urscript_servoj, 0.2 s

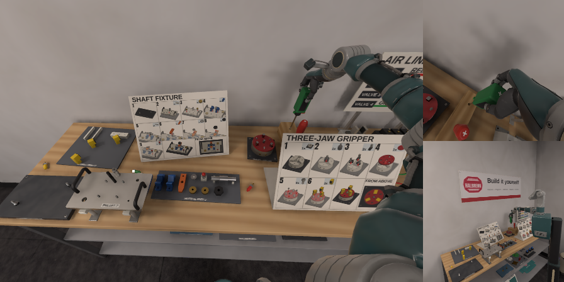R joints 99 73 -100 58 89 -53 7, 586 -621 261, 1 1 -100, 93 -36 0, 36, tips 15 20 124, 23 70 125, 7 70 125, -10 40 58, -21 39 53. Torso joints 823. Base. Head -20 47. Camera 129 -35 664, 64 -23 -73, -34 -94 0
servoj([1.7267, 1.2777, -1.7494, 1.0056, 1.5566, -0.9183, 0.1174])
rq_move(160)
set_thumb([0.015, 0.020, 0.124])
set_index([0.023, 0.070, 0.125])
set_middle([0.007, 0.070, 0.125])
set_ring([-0.010, 0.040, 0.058])
set_little([-0.021, 0.039, 0.053])
set_torso([0.823])
set_base([0.000, 0.000, 0.0000])
set_head([-0.3485, 0.8203])

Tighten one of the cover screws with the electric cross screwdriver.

servoj([1.7478, 1.2744, -1.7356, 1.0007, 1.5466, -0.9505, 0.1128])
rq_move(199)
set_thumb([0.019, 0.059, 0.110])
set_index([0.022, 0.050, 0.119])
set_middle([0.006, 0.051, 0.117])
set_ring([-0.010, 0.041, 0.058])
set_base([0.000, 0.000, -0.0001])
